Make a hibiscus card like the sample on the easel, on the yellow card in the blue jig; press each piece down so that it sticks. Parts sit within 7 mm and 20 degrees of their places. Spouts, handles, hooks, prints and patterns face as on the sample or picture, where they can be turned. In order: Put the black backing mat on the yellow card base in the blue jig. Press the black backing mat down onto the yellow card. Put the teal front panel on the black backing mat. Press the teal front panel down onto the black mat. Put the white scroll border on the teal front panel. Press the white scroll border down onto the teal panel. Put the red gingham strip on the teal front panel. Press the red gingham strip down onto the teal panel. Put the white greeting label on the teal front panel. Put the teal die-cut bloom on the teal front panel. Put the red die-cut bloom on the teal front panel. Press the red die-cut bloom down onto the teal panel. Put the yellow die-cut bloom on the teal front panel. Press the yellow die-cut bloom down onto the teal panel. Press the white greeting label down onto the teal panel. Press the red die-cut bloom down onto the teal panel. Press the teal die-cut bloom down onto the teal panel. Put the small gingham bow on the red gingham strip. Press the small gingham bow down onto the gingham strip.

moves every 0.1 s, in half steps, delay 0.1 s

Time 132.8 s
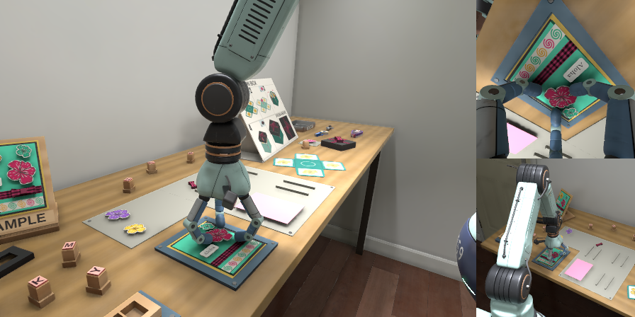C518 R495575368505600504406504535047t500469632i527516633m473516632e540440357

R503494501516500482500
hold
hold
hold
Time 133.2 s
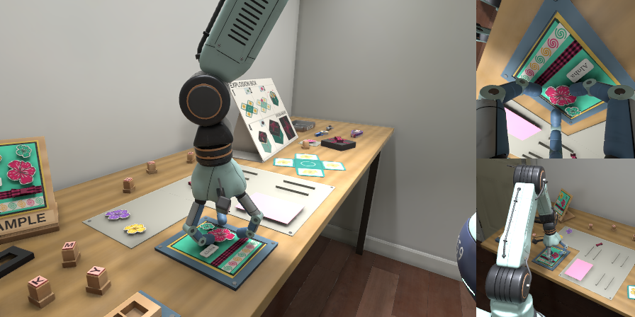C518 R495574368511599509407507536047t500469632i527516633m473516632e538441355

hold
R497500497501500497500t500508500i492495500m508495500
R493500494503500497500t500510500i489494500m510494500
R493500494503500497500i489494500m510494500
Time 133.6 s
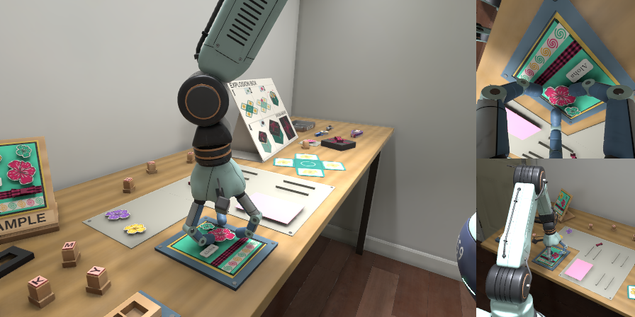C518 R495574368512599510407508536035t500475632i522513633m478513633e538442354

R494500496503500497500t500501500i499499499m501499499
R494500496503500497500t500501500i500500499m500499499
R496500495503500497500t500501500i500500499m500500499
R496502495
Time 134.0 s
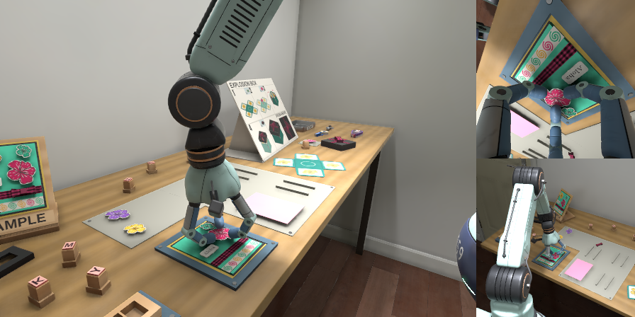C518 R493574367515598512407509536028t500478632i519511632m481511632e537444353

R496502495
R494500496t500501500m501499500
R495500498i499500500
Rt500501500
